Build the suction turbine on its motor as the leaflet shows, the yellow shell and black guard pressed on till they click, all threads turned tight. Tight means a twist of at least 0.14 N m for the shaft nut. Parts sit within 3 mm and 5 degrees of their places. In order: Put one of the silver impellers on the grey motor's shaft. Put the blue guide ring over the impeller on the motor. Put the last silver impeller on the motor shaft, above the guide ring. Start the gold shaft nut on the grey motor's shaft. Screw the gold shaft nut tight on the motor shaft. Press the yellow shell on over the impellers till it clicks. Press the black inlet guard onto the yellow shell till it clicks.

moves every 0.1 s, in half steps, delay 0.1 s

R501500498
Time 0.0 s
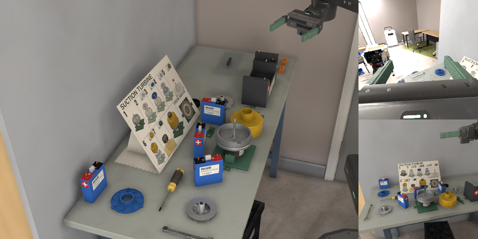C535 R583655591430507429429499570110e675624558

R496504492498498499500
R490512486496496499497
R478530473491494495500
R467546458486494493491
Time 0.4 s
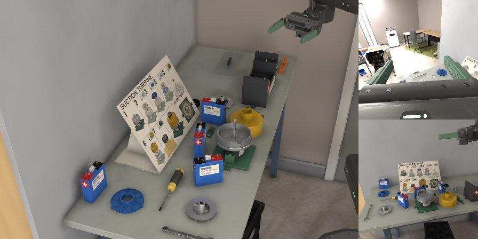C535 R581657589431506428428502569110e674624558

R455558449482502491500
R449564447478512492493
R449564447480522490500
R452560452485528490491
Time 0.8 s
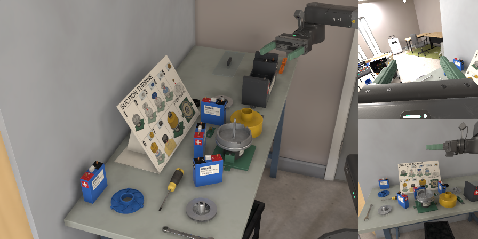C535 R573668580430500429429514569094e672625561

R453560455487532489500
R450564456489532485491
R449568453494532483500
R448572451496532482491
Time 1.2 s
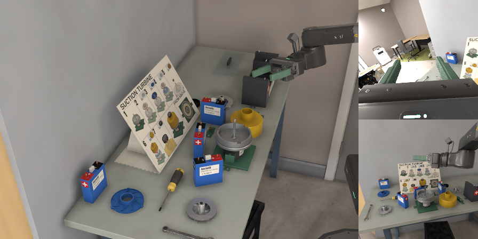C535 R560684569415501448450529582076e672625558

R447576448500530478500
R446578450501528475495
R448578451504526474500
R451576449508524473500
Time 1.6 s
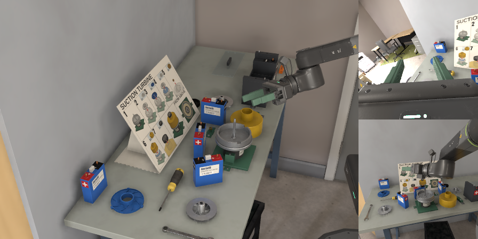C535 R549700558407516467474536590062e669625558

R452576450511522472500
R454574453511520472500
R456572453511520472500
R457570456512520473497
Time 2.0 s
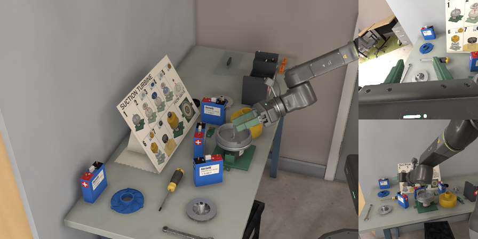C535 R538717547408537484496532595062e659626558

R460568457515520471500
R464568459515518471500
R463566461514518473500
R463564463514520473500
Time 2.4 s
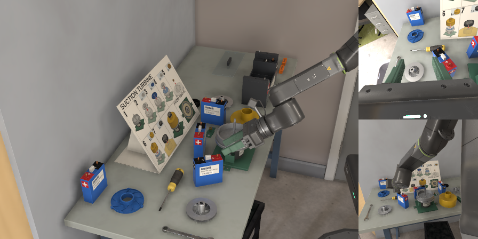C535 R529732538417556502516520597059e643630553

R463566461514518473500
R463572456512516474500
R459574455510514478500
R459574457509508482500
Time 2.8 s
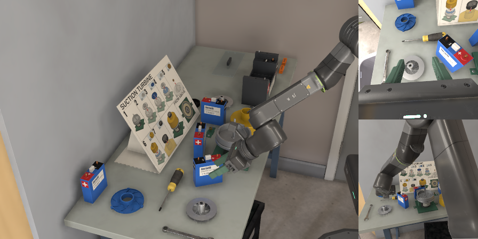C535 R521747529431570518531506595059e626638544

R463564463505504487500
R470552472502500494500
R481538482501498498500
R488526491
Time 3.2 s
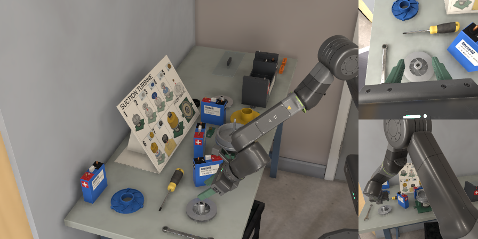C535 R513761521438575523534500594059e611649537

R494512498
hold
R502498501
hold
hold
